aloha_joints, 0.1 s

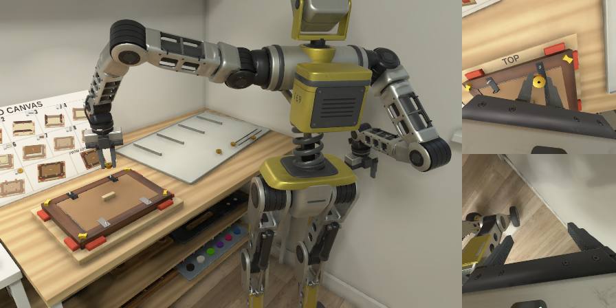R joints -52 12 5 135 0 -85 0, 112 -308 -15, -1 -20 -98, 11 -97 20, 110. L joints 38 112 -88 91 114 -45 156, 159 626 104, -1 0 -100, 12 -99 0, 23. Torso joints 485. Base. Camera -826 439 637, 86 -20 -46, -21 -98 4
[0.666, 1.961, -1.542, 1.595, 1.986, -0.779, 2.729, 0.21, -0.909, 0.206, 0.092, 2.354, 0.000, -1.480, -0.004, 1.00, 0.485, 0.000, 0.000, 0.000]

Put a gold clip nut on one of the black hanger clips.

[0.661, 1.953, -1.542, 1.587, 1.982, -0.779, 2.734, 0.00, -0.909, 0.206, 0.092, 2.354, 0.000, -1.480, -0.004, 1.00, 0.485, 0.000, 0.000, 0.000]
